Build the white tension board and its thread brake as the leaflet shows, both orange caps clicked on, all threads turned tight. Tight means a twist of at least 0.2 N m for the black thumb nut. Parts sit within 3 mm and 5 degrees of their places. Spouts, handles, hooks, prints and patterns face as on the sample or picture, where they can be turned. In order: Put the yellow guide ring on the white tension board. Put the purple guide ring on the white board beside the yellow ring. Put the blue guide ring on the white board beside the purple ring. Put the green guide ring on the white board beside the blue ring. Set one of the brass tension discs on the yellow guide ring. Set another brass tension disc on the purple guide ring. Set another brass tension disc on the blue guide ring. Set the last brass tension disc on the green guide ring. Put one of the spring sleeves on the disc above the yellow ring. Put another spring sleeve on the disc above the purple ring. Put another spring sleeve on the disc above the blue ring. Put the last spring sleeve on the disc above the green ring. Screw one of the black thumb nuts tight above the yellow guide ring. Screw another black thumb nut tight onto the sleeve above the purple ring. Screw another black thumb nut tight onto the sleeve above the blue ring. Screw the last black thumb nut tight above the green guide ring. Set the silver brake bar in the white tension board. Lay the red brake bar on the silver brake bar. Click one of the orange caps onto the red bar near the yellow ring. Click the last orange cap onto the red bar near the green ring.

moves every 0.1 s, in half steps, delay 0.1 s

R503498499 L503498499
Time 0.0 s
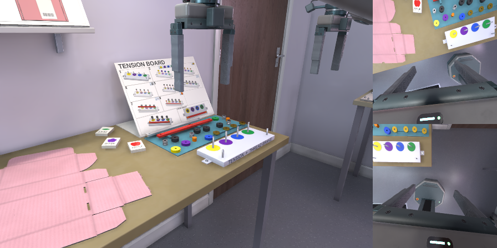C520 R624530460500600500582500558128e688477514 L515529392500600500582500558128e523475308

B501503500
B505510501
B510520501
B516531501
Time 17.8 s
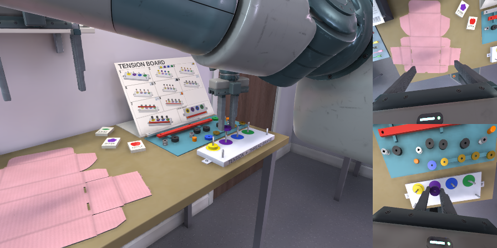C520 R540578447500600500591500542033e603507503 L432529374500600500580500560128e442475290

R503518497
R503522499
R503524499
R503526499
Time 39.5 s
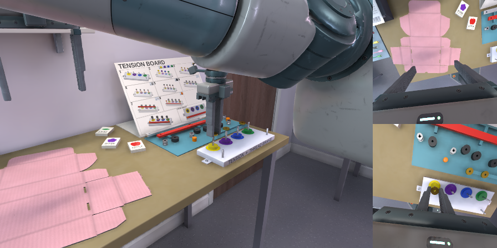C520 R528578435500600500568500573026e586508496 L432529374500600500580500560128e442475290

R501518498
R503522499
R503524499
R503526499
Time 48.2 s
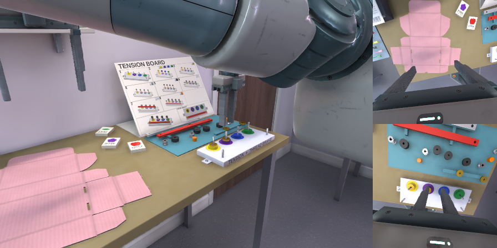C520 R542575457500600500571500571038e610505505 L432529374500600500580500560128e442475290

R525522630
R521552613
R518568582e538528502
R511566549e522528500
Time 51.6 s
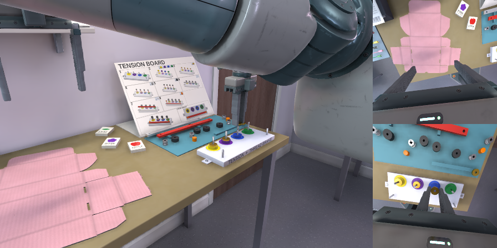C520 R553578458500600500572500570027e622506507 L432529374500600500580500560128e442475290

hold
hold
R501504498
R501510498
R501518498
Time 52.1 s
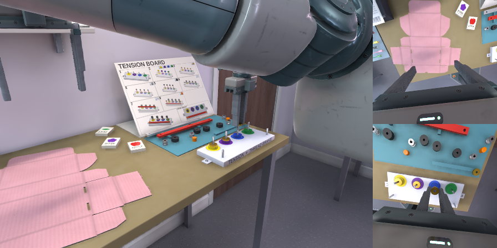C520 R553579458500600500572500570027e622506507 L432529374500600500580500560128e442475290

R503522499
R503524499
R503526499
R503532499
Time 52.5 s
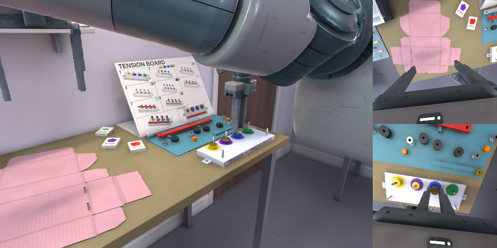C520 R553582458500600500572500570027e622508507 L432529374500600500580500560128e442475290

R503536499
R503528499
hold
hold
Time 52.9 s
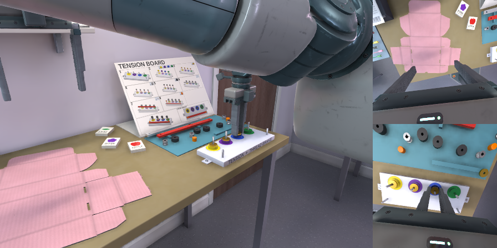C520 R553588458500600500572500570027e622512507 L432529374500600500580500560128e442475290

hold
hold
R502498501500500500511
hold
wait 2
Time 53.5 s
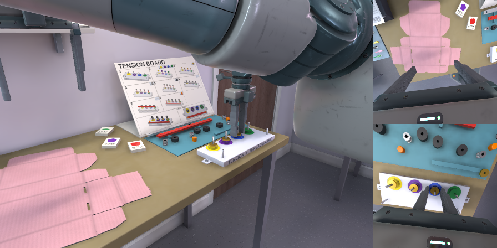C520 R553588458500600500572500570038e622512506 L432529374500600500580500560128e442475290

R503492499
R503480499
R506458507
R510434519
R519428546
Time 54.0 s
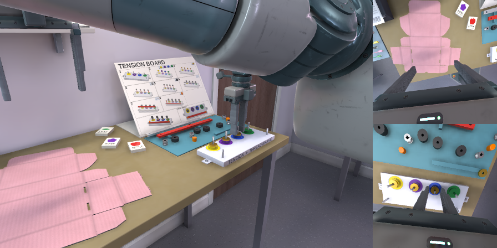C520 R553584459500600500572500570038e623509507 L432529374500600500580500560128e442475290

R529438580
R540462608
R544480624
R547498628500500500503e589488498
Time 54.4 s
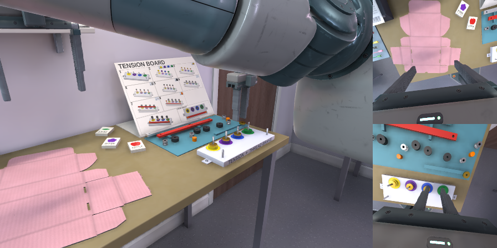C520 R557575472500600500572500570038e636503508 L432529374500600500580500560128e442475290

R545512627
R541532615
R535554597502502501500
R526566570
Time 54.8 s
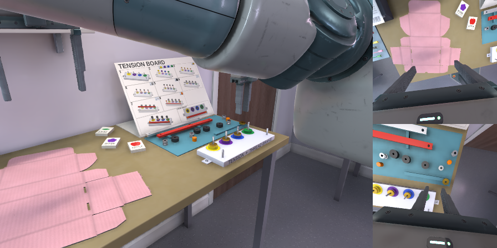C520 R563576490500600499572500570041e646503508 L432529374500600500580500560128e442476290

R516560541
R508542518
hold
R502508501
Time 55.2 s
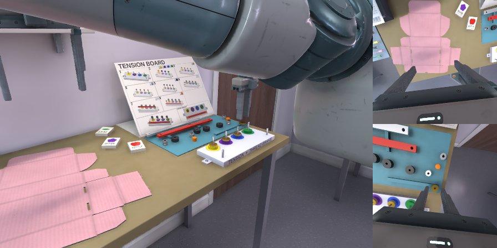C520 R566586499500600499572500569041e650508507 L432529374500600500580500560128e442475290

hold
hold
R501508498
R501516496
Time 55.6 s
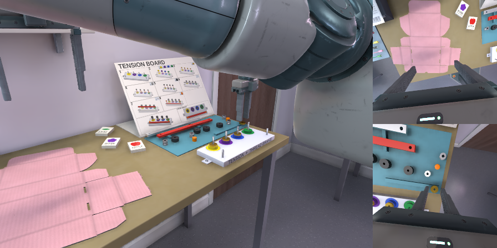C520 R566588499500600500572500569041e650508507 L432529374500600500580500560128e442475290

R501524496
R503524497
R503518499
hold
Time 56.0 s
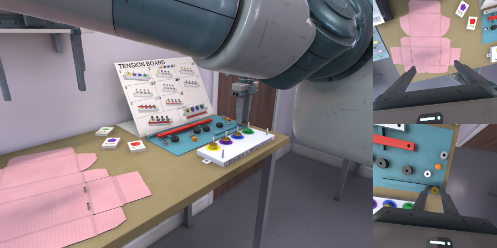C520 R566592499500600500572500569041e650510506 L432529374500600500580500560128e442475290

hold
R503498499500500500460
hold
hold
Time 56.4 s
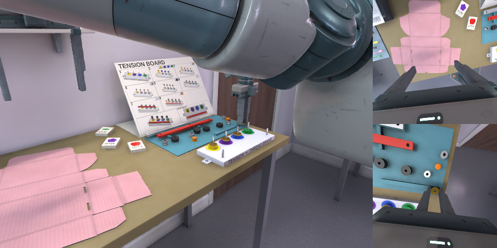C520 R566592499500600500572500569026e650511506 L432529374500600500580500560128e442475290

hold
R501496498
R501482498
R501464498
R501430487e503460503
R502406468
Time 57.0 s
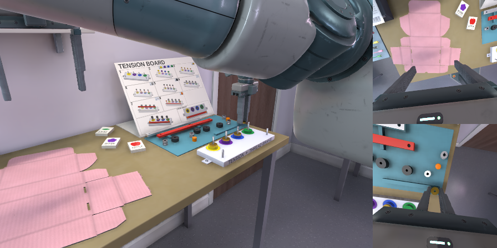C520 R566590499500600500572500569026e650510507 L432529374500600500580500560128e442475290

R501408432
R499432397
R498466373
R497492370
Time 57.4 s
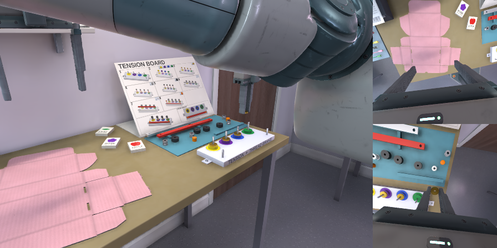C520 R566575487500600501573500569026e647502507 L432529374500600500580500560128e442475290

R497512396
R500524429
R503520465
hold
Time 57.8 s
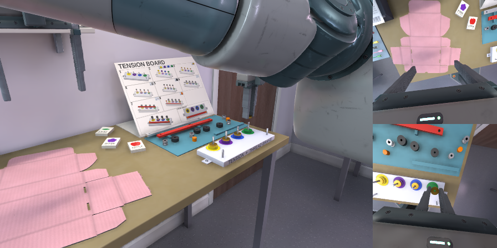C520 R565577471501600500572499569026e641505508 L432529374500600500580500560128e442475290

hold
hold
hold
R501504498
R501510498
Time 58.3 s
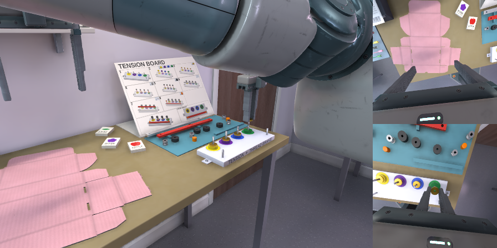C520 R565578470500600500572500569026e641505508 L432529374500600500580500560128e442475290

R501518496
R503522499
R503526499
R503528499
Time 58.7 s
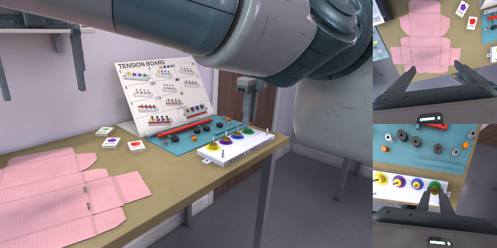C520 R565581470500600500572500569026e641507508 L432529374500600500580500560128e442475290

R503532499
R503534499
R503528499
hold
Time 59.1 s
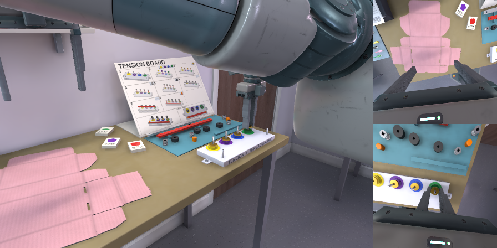C520 R565586470501600500572500569026e641510507 L432529374500600500580500560128e442475290

hold
hold
hold
R502498501500500500511
hold
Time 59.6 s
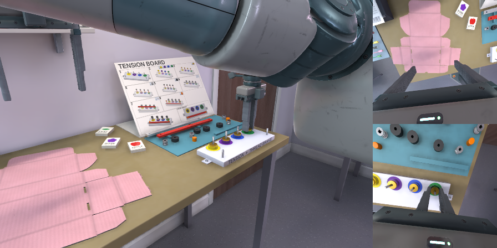C520 R565588470500600500572500569026e641511507 L432529374500600500580500560128e442475290

hold
hold
R503492499e499488502
R503480499
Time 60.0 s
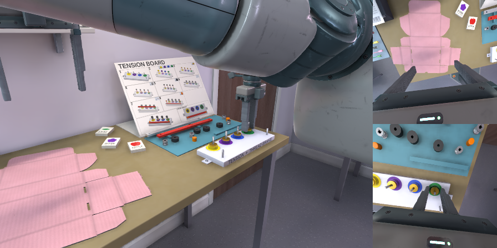C520 R565588470501600500572500569037e641511507 L432529374500600500580500560128e442475290

R500458506
R497436518
R489428545
R479438577
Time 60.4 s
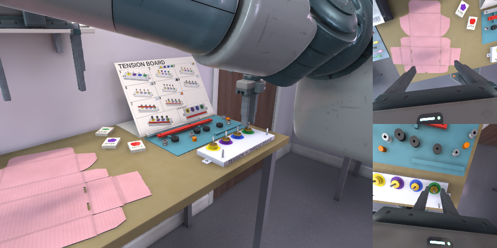C520 R564579473500600500572500569037e641505508 L432529374500600500580500560128e442475290

R468460604500500500497
R465478619
R462492625501500503497
R463498627e480494501
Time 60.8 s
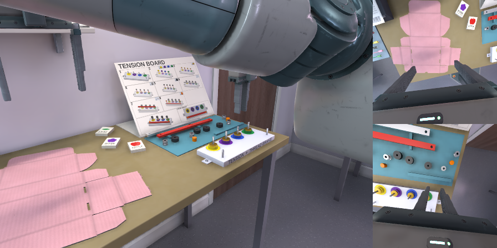C520 R559574491501600499572500569033e642502508 L432529374500600500580500560128e442475290

R462508627
R462518627
R466536616
R471556598
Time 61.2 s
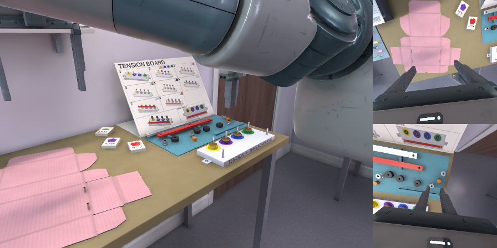C520 R552577511500600499572501569033e637503508 L432529374500600500580500560128e442475290

R481562572
R490558541
R497540518
R500524504
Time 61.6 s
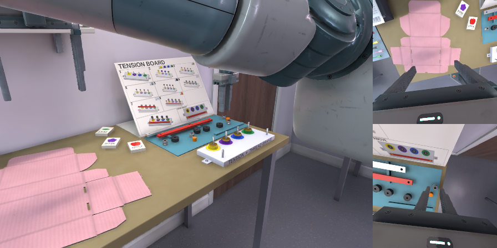C520 R549586520500600499572501569033e633508508 L432529374500600500580500560128e442475290

hold
hold
hold
hold
R503508499
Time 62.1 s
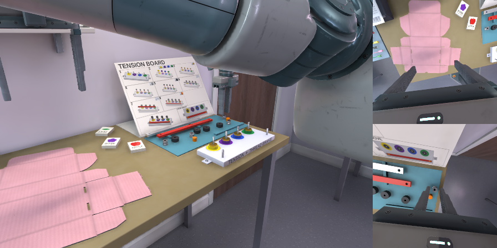C520 R549588521500600500572500569033e633508508 L432529374500600500580500560128e442475290

R503520497
R503530497
R503530497
R503522499
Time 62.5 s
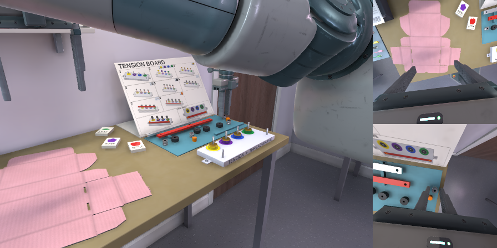C520 R549591520500600500572500569033e633510508 L432529374500600500580500560128e442475290

hold
hold
R503498499500500500467
hold
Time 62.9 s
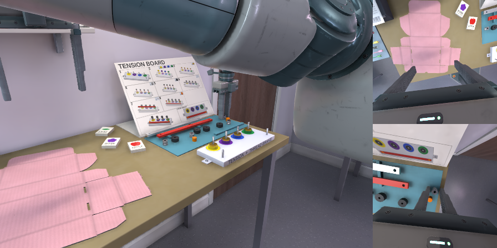C520 R549593520500600500572500569018e633511507 L432529374500600500580500560128e442475290

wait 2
R503496499
R503484499
R501466498
R498434489
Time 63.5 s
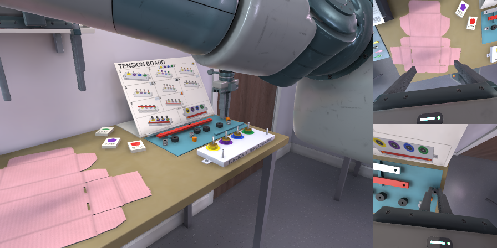C520 R549591520500600500572500569018e633510507 L432529374500600500580500560128e442475290

R494410470
R487408435
R477422403e478456502
R470450377e461472500
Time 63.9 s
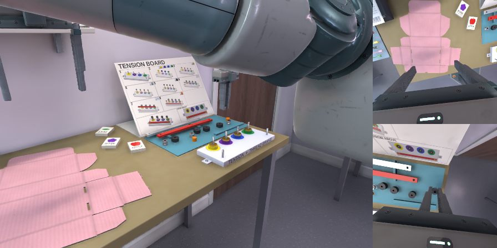C520 R547578512499600501572500569018e633504508 L432529374500600500580500560128e442475290

R467472365
R467490358
R467496358
R468498357
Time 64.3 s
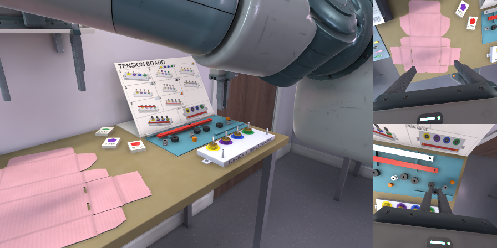C520 R542574493500600501572500569018e627502508 L432529374500600500580500560128e442475290

R468498357
R468500357
R467500358
R467500358
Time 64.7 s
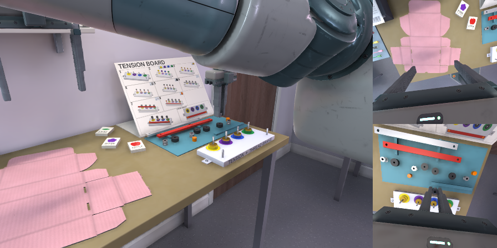C520 R536574469500600501572500569018e615503506 L432529374500600500580500560128e442475290

R467500358e391504466
R467504363
R470508373
R479514400
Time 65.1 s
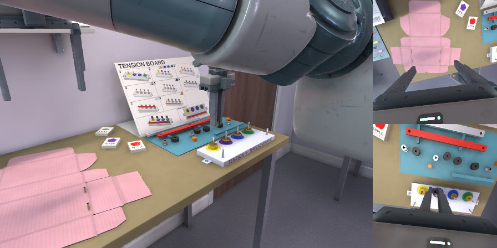C520 R530575446500600501572500569018e597503501 L432529374500600500580500560128e442474290

R486514430
R495510464
hold
R501500496
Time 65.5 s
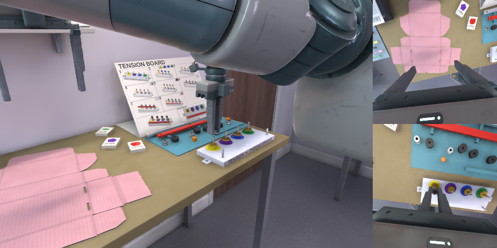C520 R528577435500600500572500569018e586506496 L432529374500600500580500560128e442474290

hold
R503498499500502500500
hold
hold
hold
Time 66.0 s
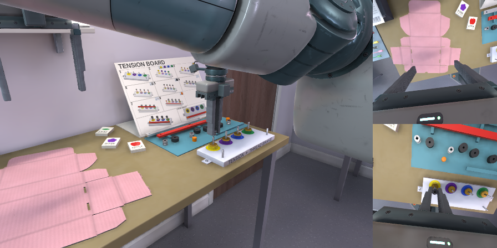C520 R528577435500600500573500568018e586506496 L432529374500600500580500560128e442474290

R503504499500500500509
R503510499
R501518498
R503522499500500500509
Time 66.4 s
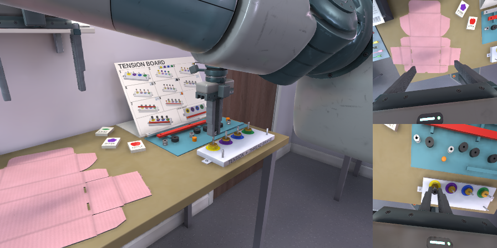C520 R528579434500600500573500568019e586507496 L432529374500600500580500560128e442474290

R503526499
R504528500
R502530501
R502530501
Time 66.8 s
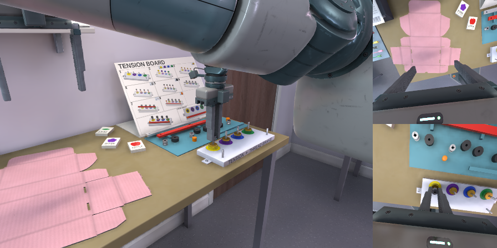C520 R528583434500600500573500568019e586510496 L432529374500600500580500560128e442474290

R502522501
R503512499
R503504499502500501509
hold
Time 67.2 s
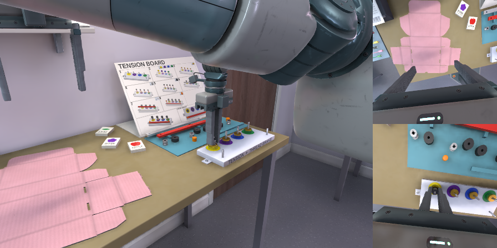C520 R527586435500600500573500568019e586512495 L432529374500600500580500560128e442474290

hold
hold
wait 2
R503500499500500500510
hold
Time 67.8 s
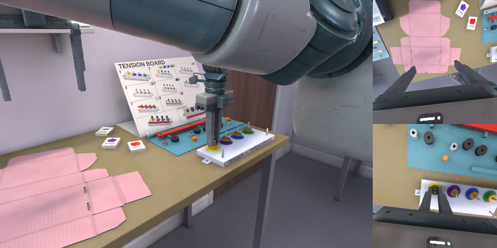C520 R527586434500600501573499568019e586512495 L432529374500600500580500560128e442474290

hold
hold
R502490501
R502478501
R492458503
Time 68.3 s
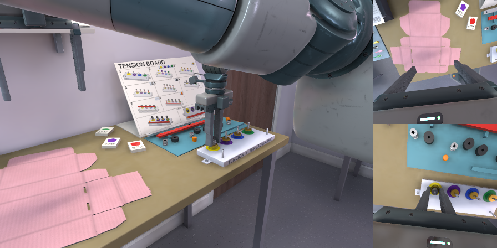C520 R527586434500600501573499568029e586512495 L432529374500600500580500560128e442474290

R475440510
R446436518
R416446530
R393468538
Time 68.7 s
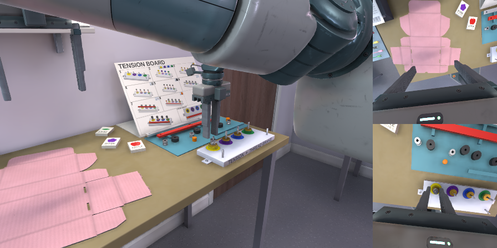C520 R524578436500600501573499568029e584507495 L432529374500600500580500560128e442474290

R378482543
R376500544499500502500
R376512542
R388534540
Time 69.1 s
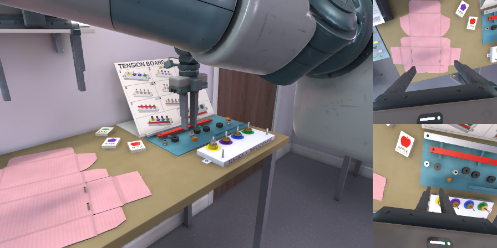C520 R502575443501600500573499568029e572504488 L432529374500600500580500560128e442474290

R405556534
R434566526
R462560515
R484542507
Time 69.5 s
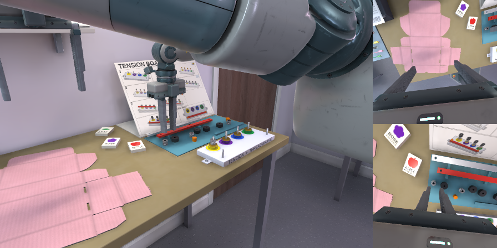C520 R488582448501600499573500568029e566508482 L432529374500600500580500560128e442474290

R497522501
hold
hold
hold
